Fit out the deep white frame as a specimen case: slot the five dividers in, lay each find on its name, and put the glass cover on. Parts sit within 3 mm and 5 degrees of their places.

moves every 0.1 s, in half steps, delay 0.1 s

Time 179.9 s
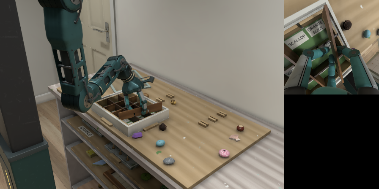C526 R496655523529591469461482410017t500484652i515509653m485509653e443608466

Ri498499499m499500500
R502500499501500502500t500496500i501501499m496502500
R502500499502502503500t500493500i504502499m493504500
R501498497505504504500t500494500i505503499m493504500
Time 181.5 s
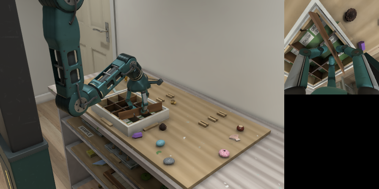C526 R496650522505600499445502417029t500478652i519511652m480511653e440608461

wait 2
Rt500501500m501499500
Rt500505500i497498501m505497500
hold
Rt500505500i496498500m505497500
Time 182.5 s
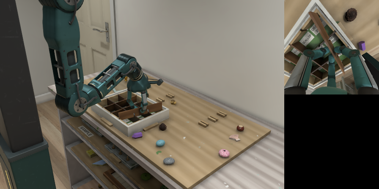C526 R496650522505600499445502417014t500486652i514508653m487507653e440608460

Rt500505500i499499499m505497499
Rt500505500m506496499
Rt500505500
Rt500503498i492496497m506496496
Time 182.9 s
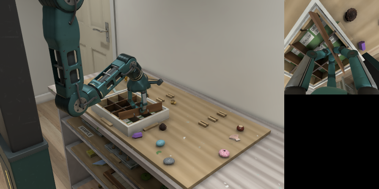C526 R496650522505600499445503417006t500491653i513508653m491505653e440608460

Rt500509494i484491492m513492491
Rt500514490i478487486m520489485
Rt500514491i478487486m520488485
Rt500514492
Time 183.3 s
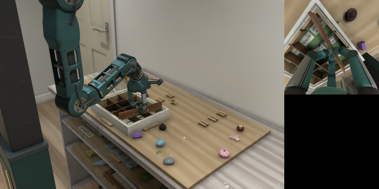C526 R496650522505600499445502417002t500494651i511507653m493504652e440608460

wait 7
R500498500
R500496500
R500494500
R500492500
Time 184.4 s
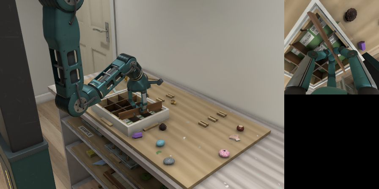C526 R496650522505600499445502417001t500494651i511506652m494504652e440608460

R500490500
R500488500
R500484500502498503500
R499482503506494506500
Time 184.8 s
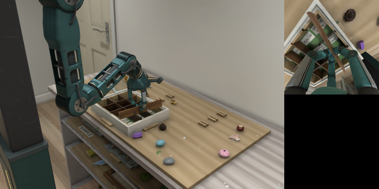C526 R496648522505600500445503417001t500494651i511506652m494504652e440608461

R497488507511488509500
R494496509517484515500
R493500512521482520500
R493502512521480520500
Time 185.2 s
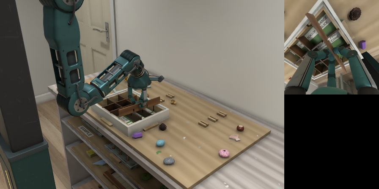C526 R495646524498600508451506413001t500494651i511506653m494503652e441608461

R495504511517482515500
R496504508514488510500
R498508504509494506500
R498512501
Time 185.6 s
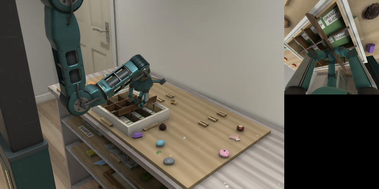C526 R493646526485597520462513409001t500494651i511506653m494503652e442608463

R500510500501498502500
R499506498
hold
R500500500
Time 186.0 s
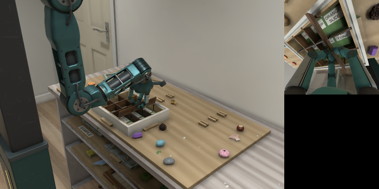C526 R493648526483596522463514408001t500494651i511506653m494503652e442608463

hold
hold
R498504501496498501500
R499510503491496501500
R499508503493496500500
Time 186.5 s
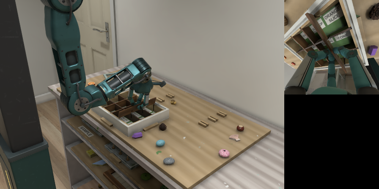C526 R493649526482597519464512408001t500494651i511506653m494503652e443608463

R501504502
R502504499499500498500
R501504497495500496500
R497504502489500491500
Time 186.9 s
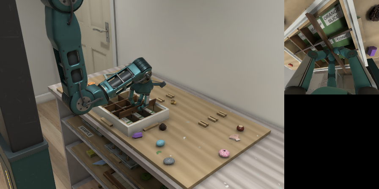C526 R493650527483597516465509407001t500494651i511506653m494503652e444608464

R494504506483500485500
R494508509479500483500
R494510509480500485500
R496506505489500491500
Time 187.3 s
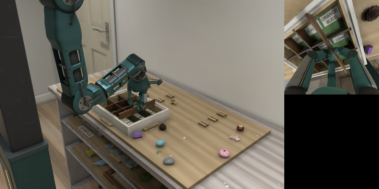C526 R493652528493600503466500406001t500494651i511506653m494503652e444608464

hold
R500500500500500500500
hold
hold
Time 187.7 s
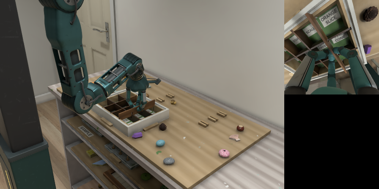C526 R492652528496600499466498406001t500494651i511506653m494503652e444608465

R498510501495500496500
R497520502490502492500
R498524501
R499526498498500497500
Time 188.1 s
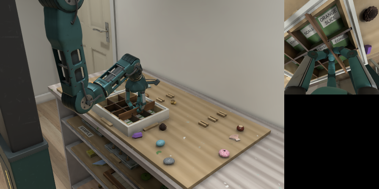C526 R492655528499600495465495407001t500494651i511506653m494503652e444608465

R501522497
R499518498
R500510500
R500506500
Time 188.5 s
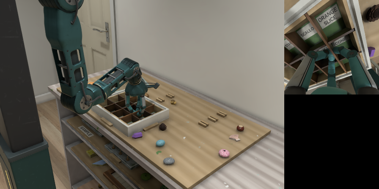C526 R492659528500600495465495406001t500494651i511506653m494503652e443608464

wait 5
Rt500507496i489493494m510494494
Rt500501500i499500500m501500500
Rt500499500i501500500m499500500
Rt500498500i501501500m499501500
Rt500498499i501501499m499501499
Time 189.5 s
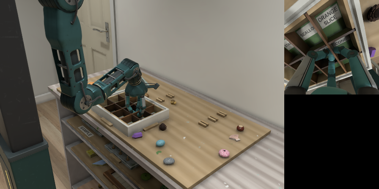C526 R492659528500600495465495406004t500493652i513507653m493504653e443608464

Rt500497499i502501499m498501499
Rt500490500i507504499m491505500
Rt500485501i508505500m486508500
Rt500489501i505503500m484509501
